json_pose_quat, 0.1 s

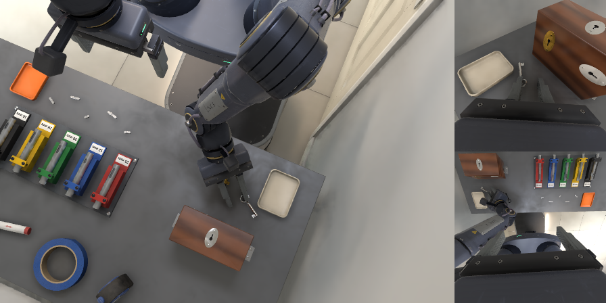R 375 -39 1201, 0 0 -100, 0 -100 0, 110. L 483 186 836, 57 51 -64, 67 -74 0, 30. Camera 564 192 1716, -20 -7 -98, -34 94 0
{"right": {"position": [0.375, -0.039, 1.201], "rotation": [0.000, 1.000, 0.000, -0.001], "gripper": 0.110}, "left": {"position": [0.483, 0.186, 0.836], "rotation": [0.152, -0.846, -0.324, -0.395], "gripper": 0.030}}

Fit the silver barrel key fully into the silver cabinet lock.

{"right": {"rotation": [0.000, 1.000, 0.000, 0.000]}, "left": {"position": [0.473, 0.177, 0.836], "rotation": [0.152, -0.846, -0.324, -0.394]}}
